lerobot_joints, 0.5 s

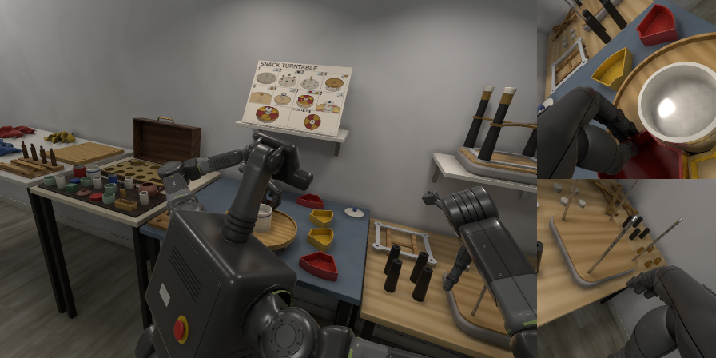R joints 144 65 -89 112 -100 100 -115, 521 -332 193, 0 0 -100, 92 -39 0, 96, tips 15 -12 123, 21 106 124, 4 106 125, -13 107 122, -28 104 102. L joints 122 82 -80 113 115 -77 -25, 461 315 90, -2 3 -100, -51 86 4, 0, tips 15 -38 124, 24 -50 125, 6 -50 125, -10 -42 56, -22 -41 51. Torso joints 82. Base. Camera -152 -439 594, 58 73 -37, 80 -59 8
{"right_j1.pos": 144.3, "right_j2.pos": 65.1, "right_j3.pos": -88.9, "right_j4.pos": 112.0, "right_j5.pos": -99.6, "right_j6.pos": 100.4, "right_j7.pos": -115.2, "right_grip.pos": 100, "right_thumb_x.pos": 15.0, "right_thumb_y.pos": -12.0, "right_thumb_z.pos": 123.1, "right_index_x.pos": 21.1, "right_index_y.pos": 105.6, "right_index_z.pos": 124.2, "right_middle_x.pos": 4.0, "right_middle_y.pos": 106.3, "right_middle_z.pos": 125.3, "right_ring_x.pos": -12.5, "right_ring_y.pos": 106.7, "right_ring_z.pos": 121.6, "right_little_x.pos": -28.1, "right_little_y.pos": 104.4, "right_little_z.pos": 102.2, "left_j1.pos": 121.9, "left_j2.pos": 81.5, "left_j3.pos": -80.3, "left_j4.pos": 112.6, "left_j5.pos": 115.2, "left_j6.pos": -77.3, "left_j7.pos": -25.3, "left_grip.pos": 0, "left_thumb_x.pos": 14.7, "left_thumb_y.pos": -38.3, "left_thumb_z.pos": 123.7, "left_index_x.pos": 23.6, "left_index_y.pos": -49.9, "left_index_z.pos": 125.4, "left_middle_x.pos": 6.1, "left_middle_y.pos": -50.4, "left_middle_z.pos": 124.7, "left_ring_x.pos": -10.4, "left_ring_y.pos": -42.5, "left_ring_z.pos": 56.0, "left_little_x.pos": -21.8, "left_little_y.pos": -41.4, "left_little_z.pos": 50.8, "t1.pos": 81.5, "forward.pos": 0.0, "left.pos": 0.0, "turn_left.pos": 0.0}

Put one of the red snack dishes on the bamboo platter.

{"right_j1.pos": 144.3, "right_j2.pos": 65.1, "right_j3.pos": -88.9, "right_j4.pos": 112.0, "right_j5.pos": -99.6, "right_j6.pos": 100.4, "right_j7.pos": -115.2, "right_grip.pos": 100, "right_thumb_x.pos": 14.9, "right_thumb_y.pos": -12.0, "right_thumb_z.pos": 123.1, "right_index_x.pos": 21.1, "right_index_y.pos": 105.6, "right_index_z.pos": 124.3, "right_middle_x.pos": 3.9, "right_middle_y.pos": 106.3, "right_middle_z.pos": 125.3, "right_ring_x.pos": -12.6, "right_ring_y.pos": 106.7, "right_ring_z.pos": 121.6, "right_little_x.pos": -28.2, "right_little_y.pos": 104.3, "right_little_z.pos": 102.2, "left_j1.pos": 119.9, "left_j2.pos": 82.3, "left_j3.pos": -81.1, "left_j4.pos": 113.2, "left_j5.pos": 114.3, "left_j6.pos": -75.2, "left_j7.pos": -26.6, "left_grip.pos": 0, "left_thumb_x.pos": 20.7, "left_thumb_y.pos": -81.3, "left_thumb_z.pos": 96.7, "left_index_x.pos": 16.9, "left_index_y.pos": -27.1, "left_index_z.pos": 112.6, "left_middle_x.pos": 3.4, "left_middle_y.pos": -29.2, "left_middle_z.pos": 110.1, "left_ring_x.pos": -10.2, "left_ring_y.pos": -42.4, "left_ring_z.pos": 56.0, "left_little_x.pos": -21.3, "left_little_y.pos": -41.0, "left_little_z.pos": 51.6, "t1.pos": 81.6, "forward.pos": 0.1, "left.pos": 0.0, "turn_left.pos": 0.0}
